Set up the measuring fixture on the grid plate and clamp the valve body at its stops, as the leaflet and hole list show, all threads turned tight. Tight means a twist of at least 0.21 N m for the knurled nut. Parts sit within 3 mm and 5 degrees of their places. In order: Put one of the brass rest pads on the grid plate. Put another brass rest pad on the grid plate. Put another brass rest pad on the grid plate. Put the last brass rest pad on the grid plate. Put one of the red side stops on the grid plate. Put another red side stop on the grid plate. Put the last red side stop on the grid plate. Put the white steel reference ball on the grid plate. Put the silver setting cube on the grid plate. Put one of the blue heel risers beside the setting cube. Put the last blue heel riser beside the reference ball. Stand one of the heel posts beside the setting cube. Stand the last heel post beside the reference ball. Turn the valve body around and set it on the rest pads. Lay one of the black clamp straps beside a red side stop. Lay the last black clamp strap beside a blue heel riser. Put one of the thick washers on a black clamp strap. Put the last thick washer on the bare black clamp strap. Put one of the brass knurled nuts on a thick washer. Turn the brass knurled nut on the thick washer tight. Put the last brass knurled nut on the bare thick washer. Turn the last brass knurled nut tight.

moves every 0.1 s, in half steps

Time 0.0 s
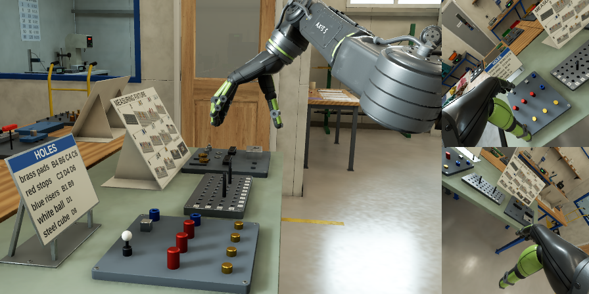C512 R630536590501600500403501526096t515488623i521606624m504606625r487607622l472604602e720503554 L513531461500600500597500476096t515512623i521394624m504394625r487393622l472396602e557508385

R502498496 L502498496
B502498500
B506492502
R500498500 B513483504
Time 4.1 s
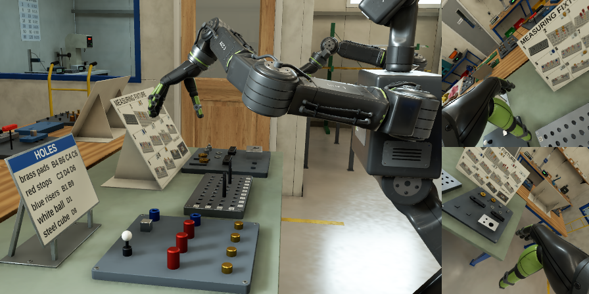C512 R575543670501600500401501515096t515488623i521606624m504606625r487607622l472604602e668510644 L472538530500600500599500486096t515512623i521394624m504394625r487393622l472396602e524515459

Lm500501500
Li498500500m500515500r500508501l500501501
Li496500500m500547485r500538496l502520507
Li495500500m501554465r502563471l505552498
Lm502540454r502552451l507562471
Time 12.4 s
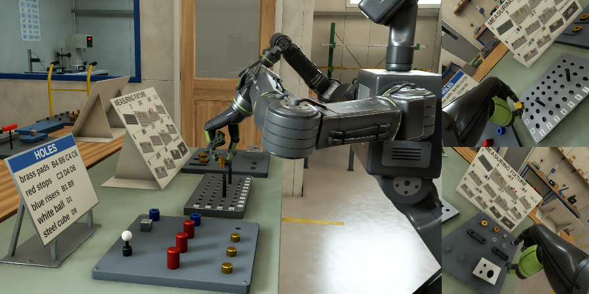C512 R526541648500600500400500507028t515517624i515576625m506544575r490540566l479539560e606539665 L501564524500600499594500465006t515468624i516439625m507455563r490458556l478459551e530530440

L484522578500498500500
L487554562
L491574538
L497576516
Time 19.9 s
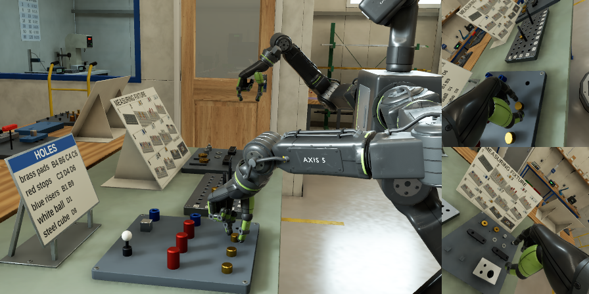C512 R526541648500600500400500507028t515517624i515576625m506544575r490540566l479539560e606540665 L509591465500600499559499419012t516472624i515434625m507457574r490460566l478461560e581531401

Lt499496500i500504500
Lt499496500i500504500
Lt499501500i500505500
Lt501495498i501505498m500500499
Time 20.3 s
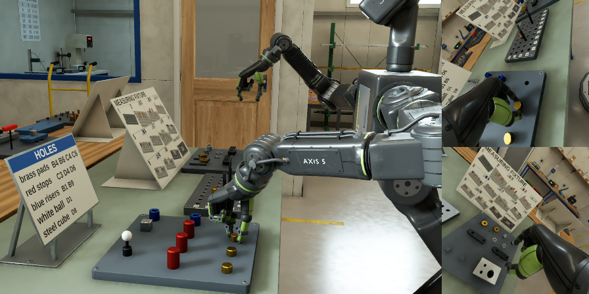C512 R526541648500600500400500507028t515517624i515576625m506544575r490540566l479539560e606540665 L509592465500600499559499419008t515470625i515437626m507457574r490460566l478461560e581531401

Lt502488496i502511496m500500497r500500497l501500497
Lt502481494i502514494
Lt501483495m500500497r500500497
Lm500500497r500500497l501499498
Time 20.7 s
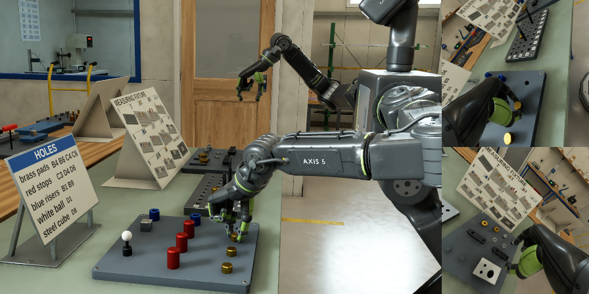C512 R526541648500600500400500507028t515517624i515576625m506544575r490540566l479539560e606540665 L509592465500600499559499419005t515468624i515439625m507457571r490460563l479461557e581531401

Lm500500497l501499498
Lm500500497r500500497l500500498
Lm500500497r500500497l500500498
L502498501
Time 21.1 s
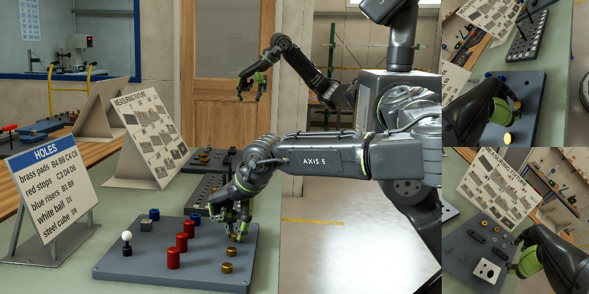C512 R526541648500600500400500507028t515517624i515576625m506544575r490540566l479539560e606540665 L509592465500600499559499419005t515468624i515438625m507457568r490460560l479460554e581531401

Lm500500497r500499497l500499498
hold
hold
L500492500t502485495m500499498r499499499l500499499
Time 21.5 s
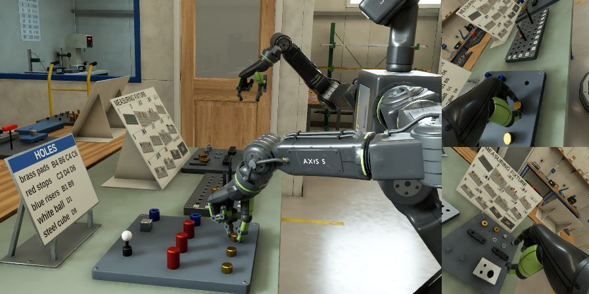C512 R526541648500600500400500507028t515517624i515576625m506544575r490540566l479539560e605540665 L509592465500600499559499419006t515468624i515439625m507456565r490459557l479459552e581531401

L500486500
L502478501
L501474503r500498499
L500466513
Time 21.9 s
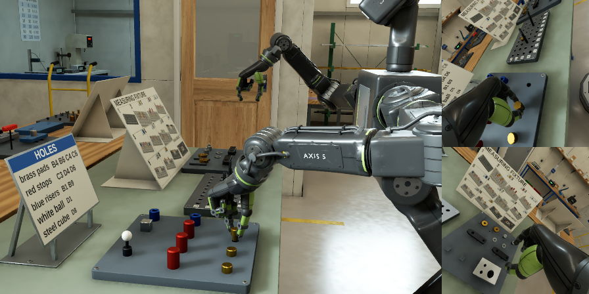C512 R526541648500600500400500507028t515517624i515576625m506544575r490540566l479539560e606540665 L509588465500600499559499419006t515468624i515438625m507455563r490458556l478458551e581530401

L500460529
L498454552
L498454572
L497452589500502500500e433506522
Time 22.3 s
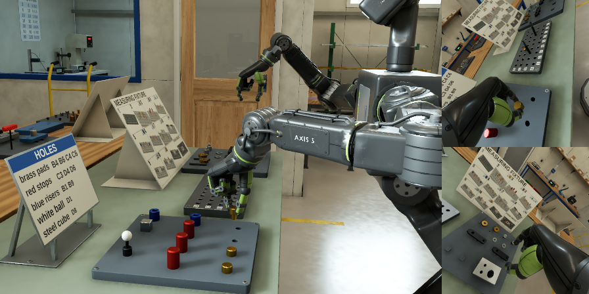C512 R526541648500600500400500507028t515517624i515576625m506544575r490540566l479539560e606540665 L508579476500600499559499419006t515468624i515438625m507455563r490457556l478458551e574532403

L498452596
L496452599
L496456599502502501500
L497454598
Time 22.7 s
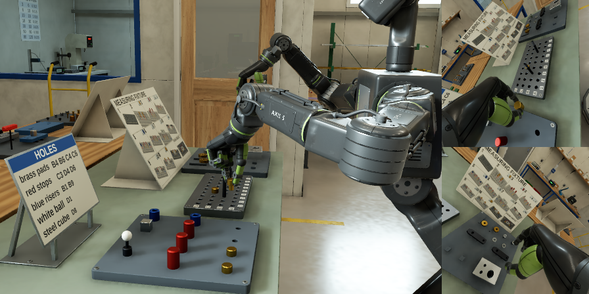C512 R526541648500600500400500507028t515517624i515576625m506544575r490540566l479539560e606540665 L506570497500600499557499418006t516468624i515438625m507455563r490457556l478458551e556533412

L499454598
L498456600
L498464600e424478579
Re500498500 L498484600500502500500e433484584
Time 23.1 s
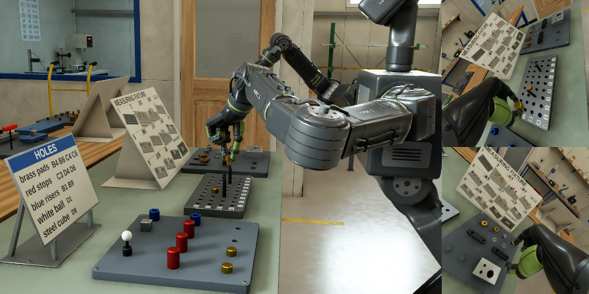C512 R526541648500600500400500507028t515517624i515576625m506544575r490540566l479539560e605540665 L505561519500600500557500418006t516468624i515438625m507455563r490457556l478458551e538530428

L497508598
L498544581
L499576555
L501586527
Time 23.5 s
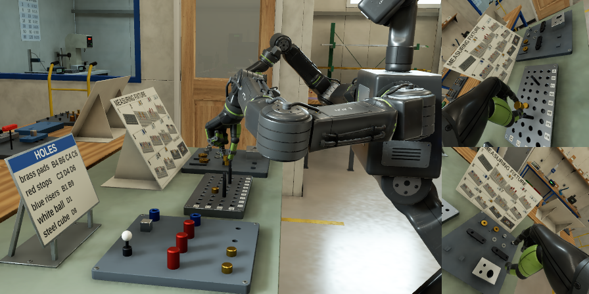C512 R526541648500600500400500507028t515517624i515576625m506544575r490540566l479539560e606539665 L504569537500600499557499418006t516468624i515438625m507455563r490457556l478458551e529534443

L502582510
L503566499
L502548496
L501528498
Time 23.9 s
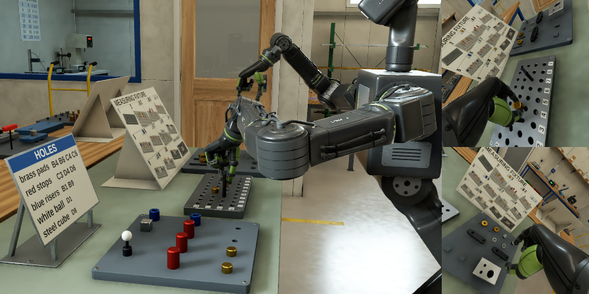C512 R526541648500600500400500506028t515517624i515576625m506544575r490540566l479539560e606539665 L504584539500600499557499418006t516468624i515438625m507455563r490457556l478458551e529542443

L501510498
hold
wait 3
L502498496
hold
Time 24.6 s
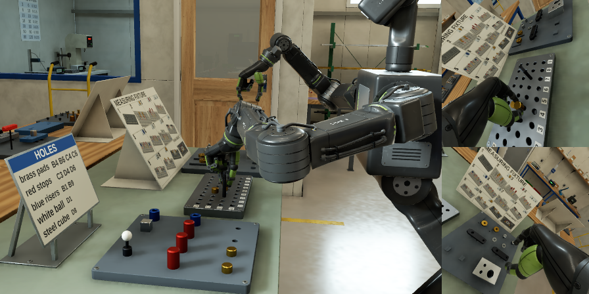C512 R526541648500600500400500507028t515517624i515576625m506544575r490540566l479539560e606539665 L504586539500600499557499418006t516468624i515438625m507455563r490457556l478458551e530543443

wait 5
L502500496
L503502497502502501500
L503506497
L502508496
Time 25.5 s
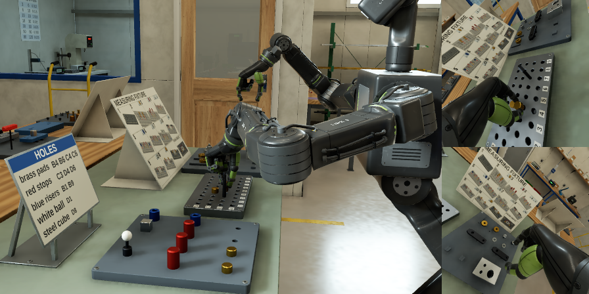C512 R526541648500600500400500507028t515517624i515576625m506544575r490540566l479539560e606539665 L504587538500600500556500417006t516468624i515438625m507455563r490457556l478458551e530544443

L502510496
L501510498e499498502
L501508498
L502508496
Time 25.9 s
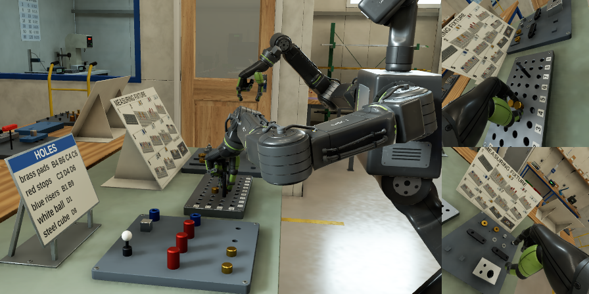C512 R526541648500600500400500507028t515517624i515576625m506544575r490540566l479539560e606539665 L504589538500600500556500417006t516468624i515438625m507455563r490457556l478458551e530544442

L503510497
L503510497
L501508498
hold
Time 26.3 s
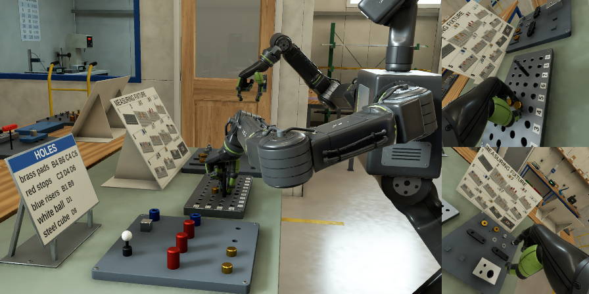C512 R526541648500600500400500507028t515517624i515576625m506544575r490540566l479539560e606539665 L504591538500600500556500417006t516467624i515438625m507455563r490457556l478458551e530545442

L503500497
Lt500485495i503515495
hold
Lt500493498i501508498
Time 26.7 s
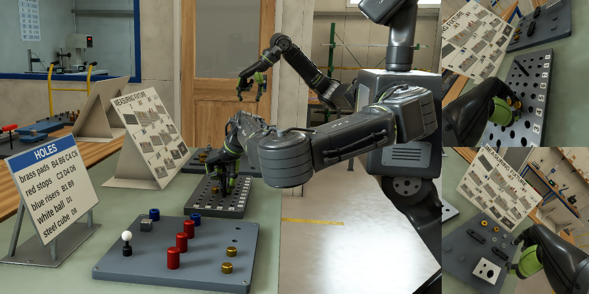C512 R526541648500600500400500507028t515517624i515576625m506544575r490540566l479539560e606539665 L504591538500600500556500417006t515467624i516438625m507455563r490457556l478458551e530545442

L501498498t501500500i499500500
L501496498t500502500i499498500
L502492496t500504500i500496500
L502484496499500502500t500509500i500492500m500500502r500501502l500501501
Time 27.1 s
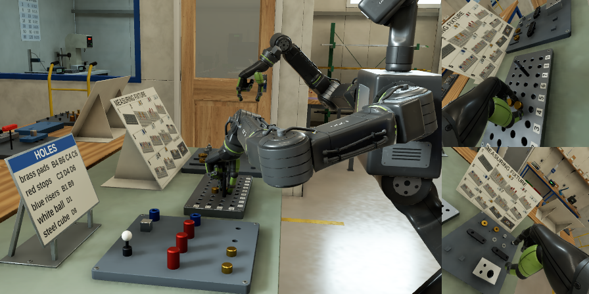C512 R526541648500600500400500507028t515517624i515576625m506544575r490540566l479539560e606539665 L504591538500600500556500417011t515471624i515434625m507455563r490457556l478458551e530545442

L501474498t500509500i500491500m500503504r500504503l500502504
L503458499i500495500m499502507r500501505l500501503
L503440497m499501507r500501503l501501506
L501424487500498500500m500499506r500500502
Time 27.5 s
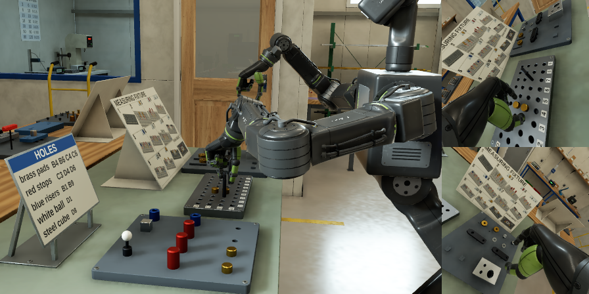C512 R526541648500600500400500507028t515517624i515576625m506544575r490540566l479539560e606539665 L504580538499600500556500417021t515479624i515427625m506458571r490459561l478460557e530541443

L500410476500496500500m500499504r500499504l501501504
L502414457500494500500t500501501r500499504
L502428433500490500500
L502456413501488498500r500501501e541470435
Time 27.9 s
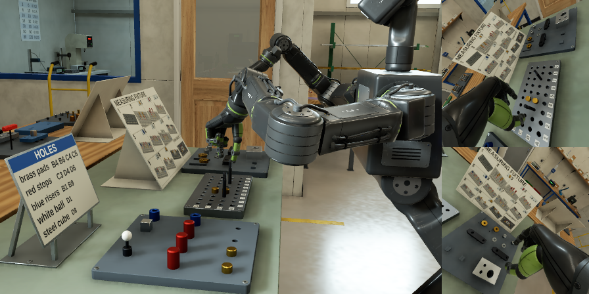C512 R526541648500600500400500507028t515517624i515576625m506544575r490540566l479539560e606539665 L504564527499600500561500421023t515480625i515427625m506457574r490459565l479461560e532533436

L502482400501486498500r500501501e556488422
L504504396498486499500e565498422
L503520398498488499500
L502524400500488500500r500500501
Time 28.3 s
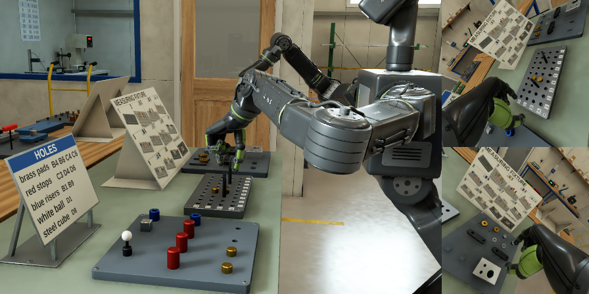C512 R526541648500600500400500507028t515517624i515576625m506544575r490540566l479539560e606539665 L505566505499600500568500427023t515480625i515427625m506457574r490459565l479461560e546531419

L504528401500488500500
L503526398500488500500
L503526398500488500500
L502526400498486499500
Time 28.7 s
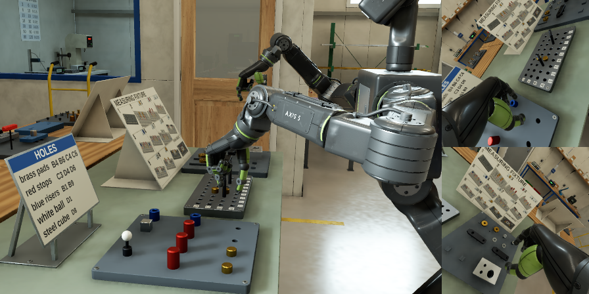C512 R526541648500600500400500507028t515517624i515576625m506544575r490540566l479539560e606539665 L506572483499600500575500434023t515480625i515427625m506457574r490460566l479461560e565531407

L502526400498486499500
L502528400500488500500
L502530400500488500500
L503530407500488500500
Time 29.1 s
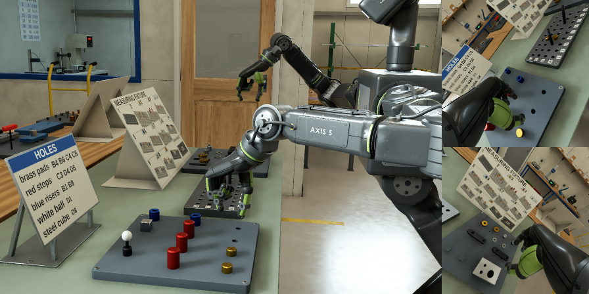C512 R526541648500600500400500507028t515517624i515576625m506544575r490540566l479539560e606539665 L506578462500600499581500441023t515480625i515427625m506457574r490460566l479461560e583528401

L503532416500490500500
L502532433
L500532452
L501524474
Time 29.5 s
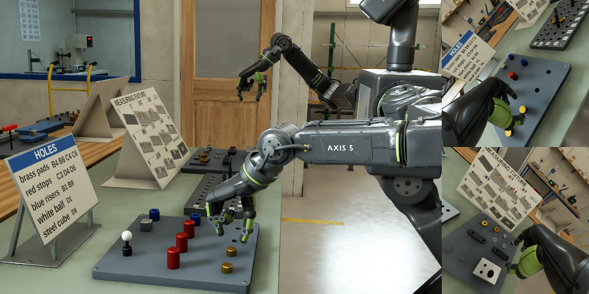C512 R526541647500600500400500507028t515517624i515576625m506544575r490540566l479539560e606539665 L507586449500600500583500444023t515480625i515427625m506457574r490460566l479461560e591526399

L501514489
hold
hold
L502498501
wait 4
L501498503
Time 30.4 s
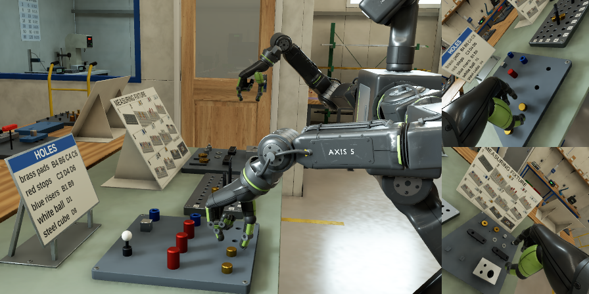C512 R526541648500600500400500507028t515517624i515576625m506544575r490540566l479539560e606539665 L507587448500600499583500444023t515480625i515427625m506457574r490460566l479461560e591526399

hold
hold
hold
L500508500t500494500i500504501
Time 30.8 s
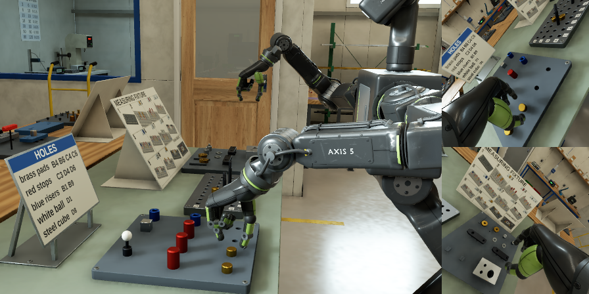C512 R526541648500600500400500507028t515517624i515576625m506544575r490540566l479539560e606539665 L507587449500600499583500444023t515480625i515427625m506457574r490460566l479461560e591526399

L499516502500498500500
L499518502t500494500i500505500
L502518501t500495500i500507500
L502514501t500495500i500507500
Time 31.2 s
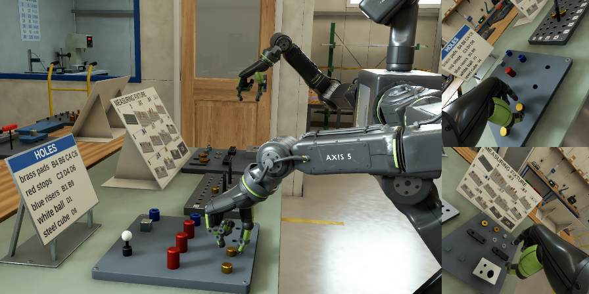C512 R526541648500600500400500507028t515517624i515576625m506544575r490540566l479539560e606539665 L506591449500600499583500445013t515473625i515433626m506457574r490460566l479461560e590526399

L500508500t500495500i500506500
Lt500498500i501507500
Lt500500499i501507499
Lt500494498
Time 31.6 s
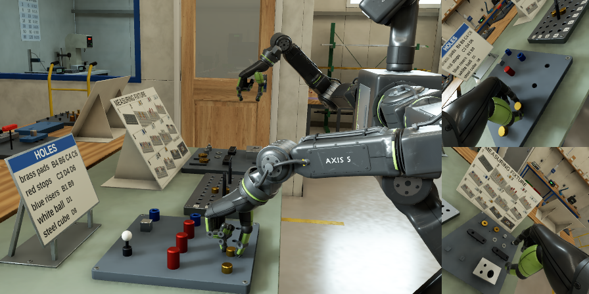C512 R526541648500600500400500507028t515517624i515576625m506544575r490540566l479539560e606539665 L506592449500600499583500445008t515471625i516439626m506457574r490460566l479461560e590526399

Lt501486496i501510496m500500498r500500497l500499498
Lt502479494i502515494m500500497l501500497
Li503516493m500500497r500500497l501500497
Li503517493m500500497r500500497l501500497
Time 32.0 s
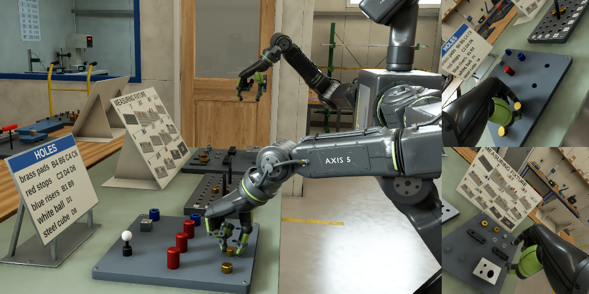C512 R526541648500600500400500507028t515517624i515576625m506544575r490540566l479539560e606539665 L506592449500600499583500445006t515469624i516440626m506457571r490460563l479461557e590526400

L502498501m500500497r500500497
Lm500500497r500500497l500500498
L502492501i503517494m500500497r500500497l500500498
L502486501
